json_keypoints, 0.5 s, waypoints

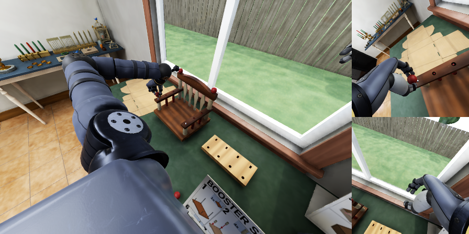R 645 72 551, -1 39 -92, 99 11 3, 26, tips 15 26 124, 24 67 125, 6 67 125, -10 40 66, -21 39 60. L 354 635 201, 0 -1 -100, 16 -99 1, 22, tips 16 -28 124, 24 -64 125, 7 -65 125, -10 -43 56, -22 -42 51. Base. Head 55 49. Camera 95 64 677, 38 54 -75, 82 -57 0
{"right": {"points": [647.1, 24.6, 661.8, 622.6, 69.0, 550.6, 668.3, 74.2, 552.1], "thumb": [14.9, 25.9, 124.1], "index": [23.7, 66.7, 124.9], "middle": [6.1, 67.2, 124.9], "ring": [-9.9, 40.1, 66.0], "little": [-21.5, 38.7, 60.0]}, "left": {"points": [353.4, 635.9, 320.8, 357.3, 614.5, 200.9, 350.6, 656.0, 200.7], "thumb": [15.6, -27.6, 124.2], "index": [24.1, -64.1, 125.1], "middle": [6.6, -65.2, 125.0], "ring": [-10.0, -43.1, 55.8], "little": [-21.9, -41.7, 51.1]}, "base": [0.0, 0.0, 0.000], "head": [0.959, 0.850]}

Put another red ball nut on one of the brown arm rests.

{"right": {"points": [647.3, 24.7, 661.7, 622.8, 69.0, 550.6, 668.4, 74.3, 552.1], "thumb": [14.9, 25.3, 123.8], "middle": [6.1, 67.6, 124.8], "ring": [-9.9, 40.1, 65.9], "little": [-21.2, 38.7, 60.1]}, "left": {"points": [354.7, 638.0, 299.4, 356.9, 622.9, 179.5, 352.5, 650.1, 179.2], "thumb": [16.6, -41.7, 120.6], "index": [22.9, -57.7, 123.5], "middle": [6.3, -58.2, 122.2], "ring": [-9.9, -42.8, 56.0], "little": [-21.6, -41.7, 51.2]}, "base": [-0.1, 0.0, -0.001], "head": [0.957, 0.850]}
